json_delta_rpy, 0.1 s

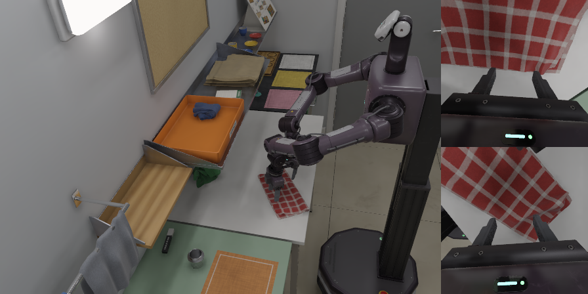R 455 33 64, 13 1 -99, 95 -28 12, 68. L 491 173 57, 6 4 -100, -49 87 0, 68. Base. Camera 258 1483 1324, 27 -76 -59, -96 -28 -8

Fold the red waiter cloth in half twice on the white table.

{"right": {"position": {"x": -2.7, "y": 2.6, "z": -1.4}, "rotation": {"roll": 1.4, "pitch": -0.3, "yaw": -3.5}}, "left": {"position": {"x": 2.1, "y": -5.2, "z": -1.1}, "rotation": {"roll": -0.3, "pitch": 0.6, "yaw": 0.1}}}
